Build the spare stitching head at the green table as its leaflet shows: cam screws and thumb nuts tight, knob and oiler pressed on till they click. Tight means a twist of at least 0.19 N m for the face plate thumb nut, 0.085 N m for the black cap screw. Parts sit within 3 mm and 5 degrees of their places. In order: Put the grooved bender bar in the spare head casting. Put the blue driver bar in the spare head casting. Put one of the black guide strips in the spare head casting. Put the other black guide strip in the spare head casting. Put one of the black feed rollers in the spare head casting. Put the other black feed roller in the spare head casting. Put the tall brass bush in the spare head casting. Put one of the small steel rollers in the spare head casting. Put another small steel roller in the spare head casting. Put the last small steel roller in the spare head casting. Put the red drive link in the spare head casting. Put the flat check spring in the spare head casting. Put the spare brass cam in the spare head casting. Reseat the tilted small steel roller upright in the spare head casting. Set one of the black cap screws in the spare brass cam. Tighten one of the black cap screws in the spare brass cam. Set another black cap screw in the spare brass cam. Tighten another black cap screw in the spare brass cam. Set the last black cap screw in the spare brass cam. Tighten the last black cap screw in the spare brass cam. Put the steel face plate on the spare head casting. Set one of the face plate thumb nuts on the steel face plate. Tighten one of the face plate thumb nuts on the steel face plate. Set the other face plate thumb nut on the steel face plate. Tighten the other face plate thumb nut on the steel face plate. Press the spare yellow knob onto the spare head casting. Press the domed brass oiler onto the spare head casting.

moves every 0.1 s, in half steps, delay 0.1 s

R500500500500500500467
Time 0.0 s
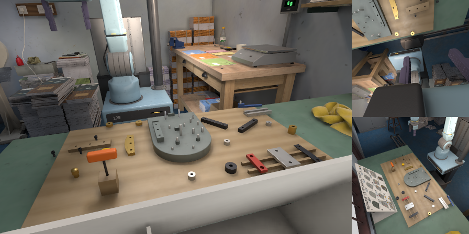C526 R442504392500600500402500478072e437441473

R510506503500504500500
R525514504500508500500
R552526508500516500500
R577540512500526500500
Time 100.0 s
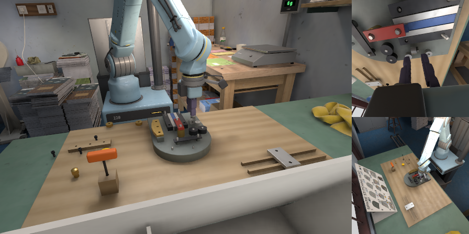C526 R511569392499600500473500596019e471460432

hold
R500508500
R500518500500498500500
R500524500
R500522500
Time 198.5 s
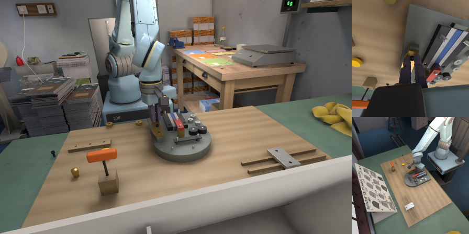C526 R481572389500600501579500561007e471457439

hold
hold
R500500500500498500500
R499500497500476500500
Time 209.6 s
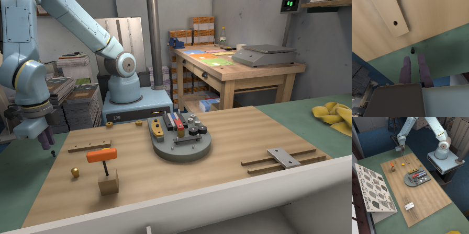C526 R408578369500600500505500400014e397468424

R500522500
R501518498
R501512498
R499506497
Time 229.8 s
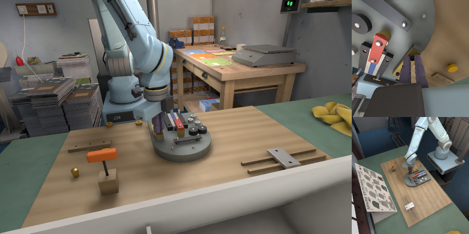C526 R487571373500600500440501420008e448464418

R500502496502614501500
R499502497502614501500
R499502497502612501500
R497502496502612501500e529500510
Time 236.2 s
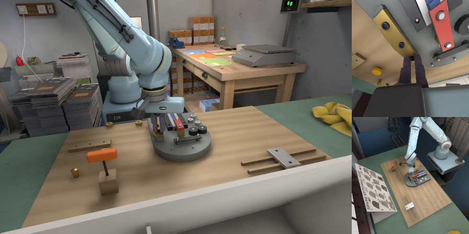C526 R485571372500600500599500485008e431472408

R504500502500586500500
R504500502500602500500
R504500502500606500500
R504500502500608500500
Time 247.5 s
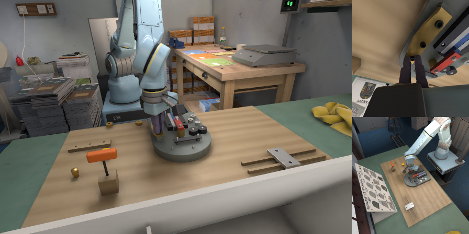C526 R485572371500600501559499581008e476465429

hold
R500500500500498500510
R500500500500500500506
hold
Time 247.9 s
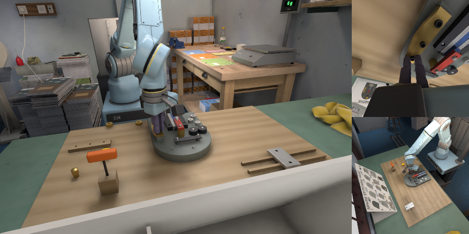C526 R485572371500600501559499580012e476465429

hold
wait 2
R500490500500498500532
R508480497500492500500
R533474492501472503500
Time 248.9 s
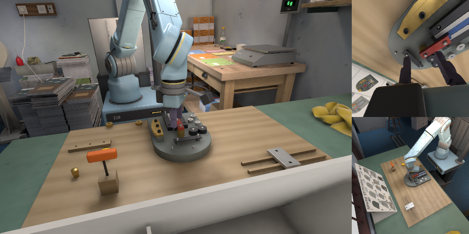C526 R500566368496600501519500598046e478466429

R614510472499406506500
R614512472497404505500
R617514471497406505500
R617514471495406506500
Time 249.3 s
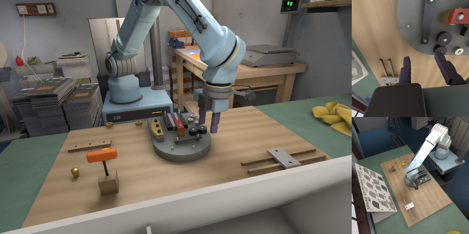C526 R526568361493600496449500586046e487477423

R615512470494406504500
R617512471494404504500
R613514471492408503500
R598514478493422501500
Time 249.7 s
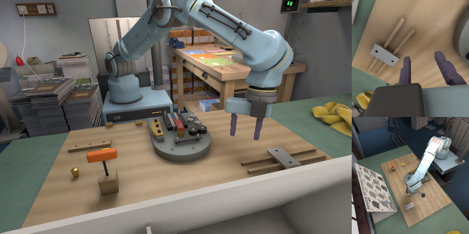C526 R551571355495599487405499532046e498493417

R579510481496436500500
R569510483496446498500
R551514487496460498500
R533516492496474498500
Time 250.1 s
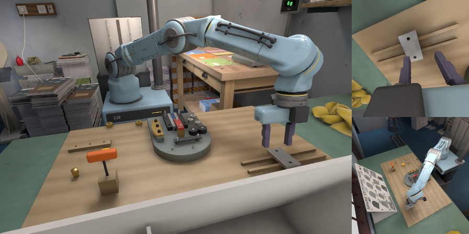C526 R568573351502599484401500486046e506511414

R513508496498488499500
hold
hold
R501512498
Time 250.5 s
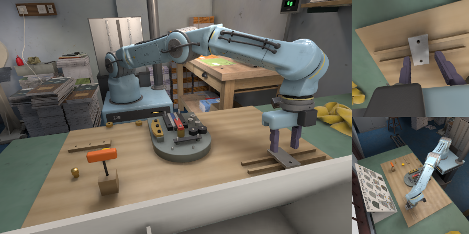C526 R571575350504598483403500478046e508518413

R501522498
R500528500
R500524500
R498518499
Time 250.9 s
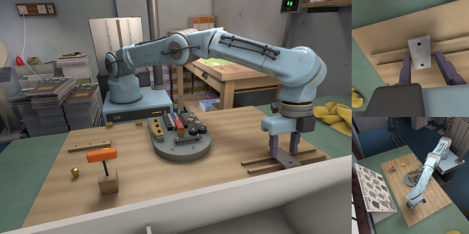C526 R571579350504598483402500478046e508520413

R498512499
hold
R500502500
hold
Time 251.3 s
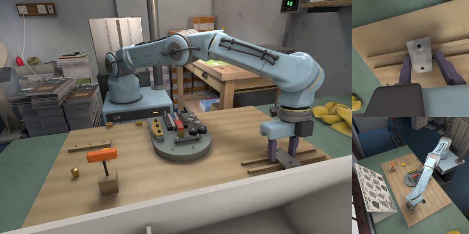C526 R570582350504598483402500478046e508520412

hold
R500500500500500500460
R500500500500500500460
R500500500500500500460
R500500500500500500460
hold
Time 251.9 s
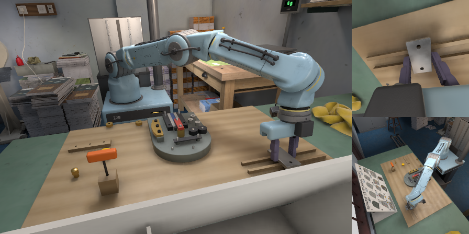C526 R570582350504598483402500478039e508520412

hold
R500498500
R497490501500502500500
R491482504500506500500
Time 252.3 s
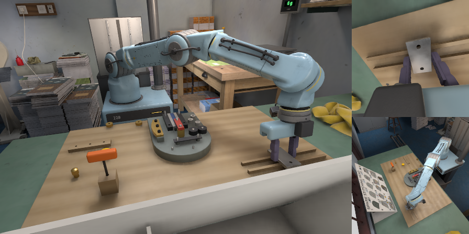C526 R570581350504598483402500478039e508520412

R474476516500516500500
R460478527500524500500
R450476533500528500500e468408515
R443480538500534500500e464412518
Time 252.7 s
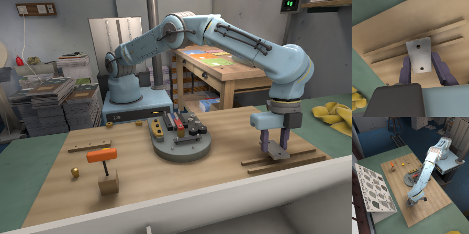C526 R564577354502598482400500491039e505508414

R433482545500540500500
R425480552502546501500
R413478557501552503500
R403478564501558503500
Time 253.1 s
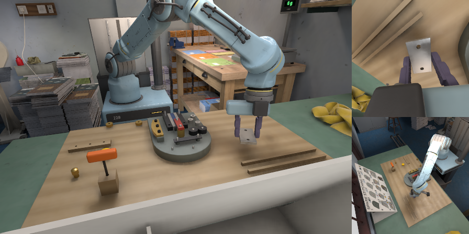C526 R549573364496598483403501523039e497488420

R402476567502560501500
R399476568502560501500
R399476568502560501500
R402478567502562501500
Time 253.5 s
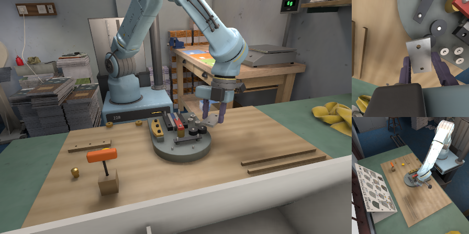C526 R527568379489598486423500563039e489471432

R401484569501562503500
R402488567501560503500
R409494562502556501500
R420502554502550501500
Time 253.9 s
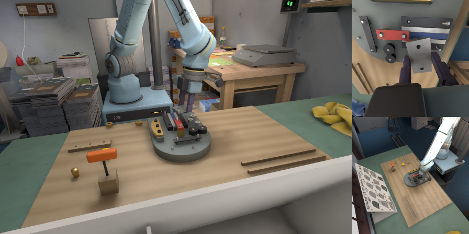C526 R505565394484598492459500591039e481459443

R449510535502532501500
R479512516500514500500
R494508504
hold
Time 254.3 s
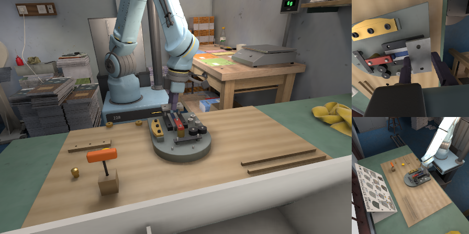C526 R496567400483598496478500598039e477456448

hold
R501500498
R500506500
R500512500
R500512500
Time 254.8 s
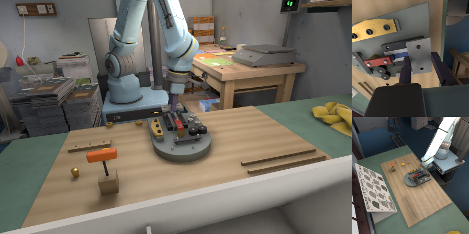C526 R496569400483598496478500597039e477456447

R500510500
R500516500
R500524500
R500520500
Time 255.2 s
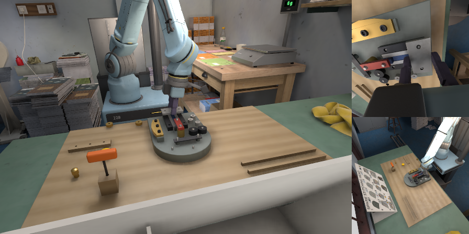C526 R496572400483598496478500597039e479457446

R500508500
hold
hold
R500500500500500500510
R500500500500500500506
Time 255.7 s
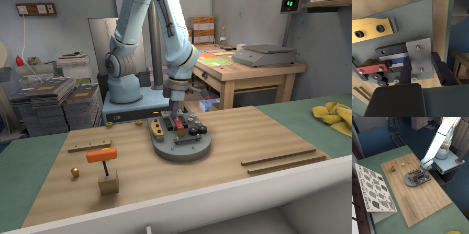C526 R496574400483598496478500597039e480459444

hold
hold
hold
hold
R500490500
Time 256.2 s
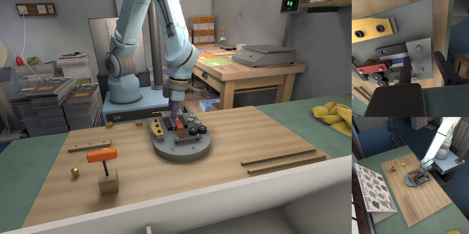C526 R496574400483598496478500597045e480459444

R498480499500494500500
R491472500501474498500
R482472504501452498500
R471476508502430496500
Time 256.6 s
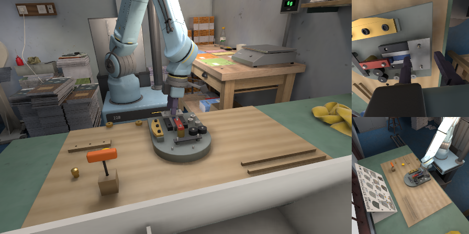C526 R495570400484599495470500595045e477456446

R468484511503414495500
R464492509504406496500
R465498512505404498500
R467502513505408498500
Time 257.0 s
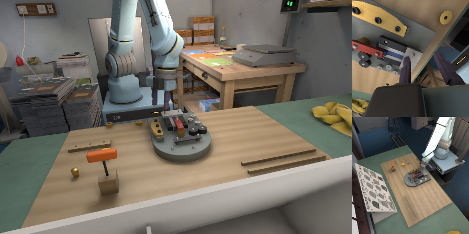C526 R488567402492599489420500560045e465451448

R467504513505410498500
R465508512505410498500
R465512512506410501500
R464514513505408503500
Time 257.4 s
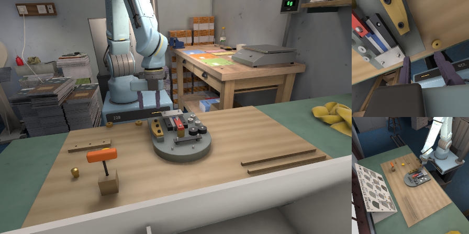C526 R481568405501600491400500495045e454449446

R464516513505406503500
R462516513504406504500
R461516512504404504500
R462518514504406504500
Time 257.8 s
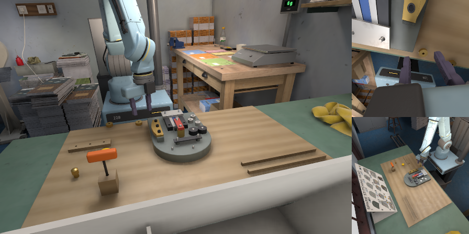C526 R473571407503600497427500431045e445450441

R464520513502414505500e467510477
R473518509500436504500e479510480
R485516504501464503500
R495510502502484501500
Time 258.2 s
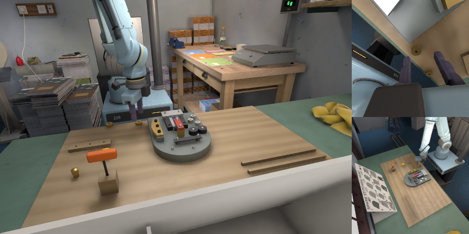C526 R465575410500600500481500402045e438452436

hold
hold
R500500500500502500486
hold
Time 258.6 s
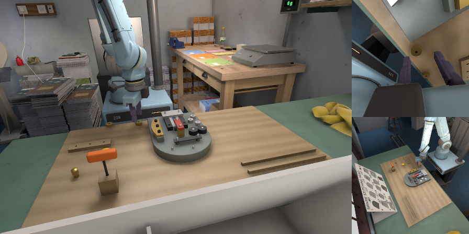C526 R465576410500600501488501401045e438452434

hold
hold
R500504500
R502516501499500502500
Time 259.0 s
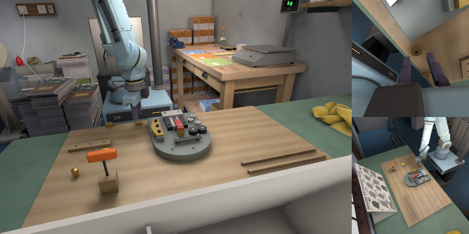C526 R465576410500600501487501401031e438452435

R501526503
R499530502
R498528499
R501522498
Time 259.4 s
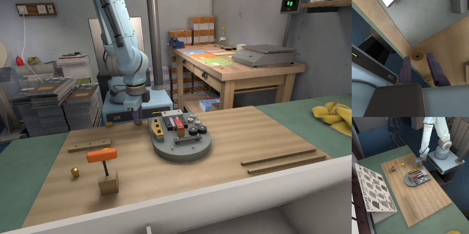C526 R465581411499600500487500401031e442455431

R501512498
R498504499
hold
R500500500
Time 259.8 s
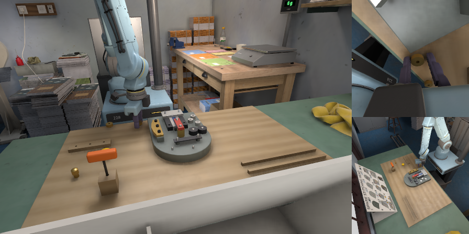C526 R465584410499600500487500401031e444456428

hold
R500500500500500500469
hold
hold
hold
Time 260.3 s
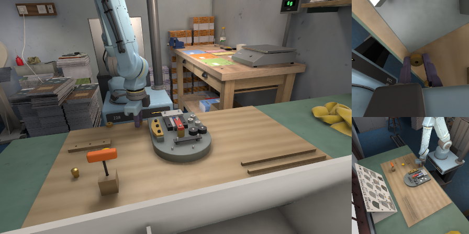C526 R465584410499600500487500401023e444456428

hold
hold
R500496500
R502486501498496499500
R505472498498488499500
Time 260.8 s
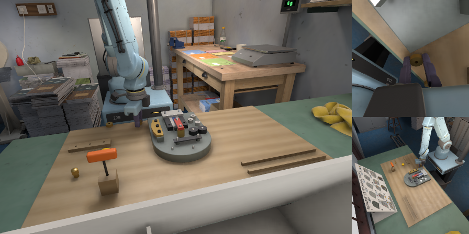C526 R465584410499600500487500401023e444456428

R511454496500468500500
R520446492500446500500
R528456489500424500500
R533470487502408501500
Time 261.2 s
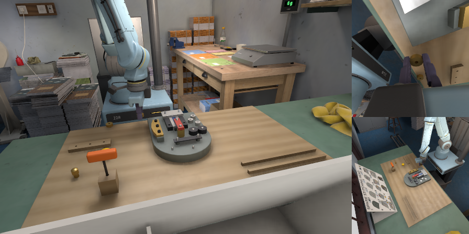C526 R467575409499600499511499401023e438452434

R533474487503402499500
R533476487501404498500
R535478488500402500500
R536484487500402500500
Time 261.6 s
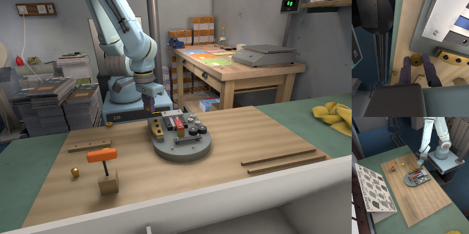C526 R474569407500600500573500432023e432453433

R534488486501402498500
R533492487503402499500
R532496489500408500500
R527502491500424500500
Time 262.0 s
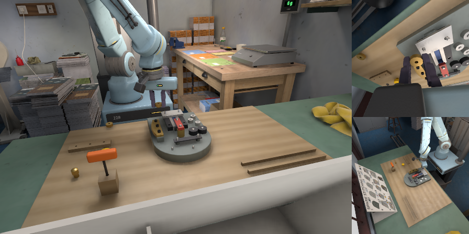C526 R482566404500600501600500500023e428457426

R516510495500454500500
R508514497500480500500
R503508499500494500500
R500502500500498500500
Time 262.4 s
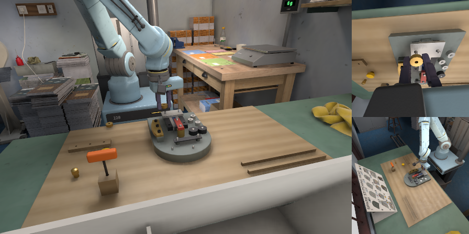C526 R486567403500600500593500538023e429461420

hold
hold
R500506500
R500514500
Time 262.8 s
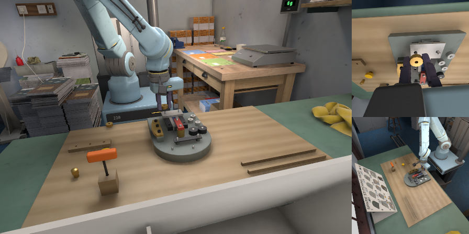C526 R486568403500600500592500539023e429462420

R502514501
R502510501
R500508500
R498510499
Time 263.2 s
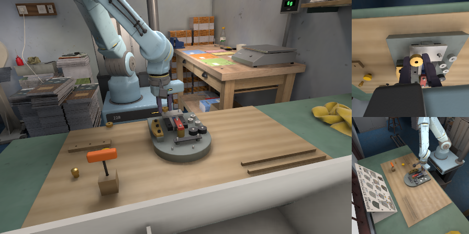C526 R486571403500600500592500539023e430463418

hold
hold
R499502502502528501500
R499502506502558501500
